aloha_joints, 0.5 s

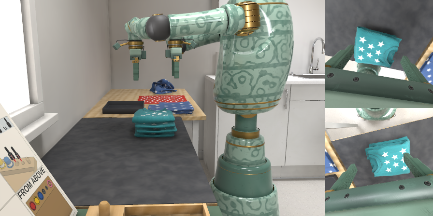R joints 75 7 -76 112 128 -136 139, 326 25 1060, 0 0 -100, -22 98 0, 110. L joints 87 25 -83 90 122 -115 -64, 490 101 1057, 0 0 -100, 23 -97 0, 110. Torso joints 403. Base. Camera 144 1400 1180, 17 -97 -20, -98 -17 -1
[1.515, 0.435, -1.446, 1.572, 2.122, -2.014, -1.117, 1.00, 1.318, 0.128, -1.324, 1.951, 2.228, -2.382, 2.419, 1.00, 0.403, 0.000, 0.000, 0.000]

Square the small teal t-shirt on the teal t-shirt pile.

[1.522, 0.454, -1.451, 1.588, 2.133, -2.023, -1.113, 1.00, 1.327, 0.115, -1.328, 1.946, 2.232, -2.376, 2.426, 1.00, 0.403, 0.000, 0.000, 0.000]
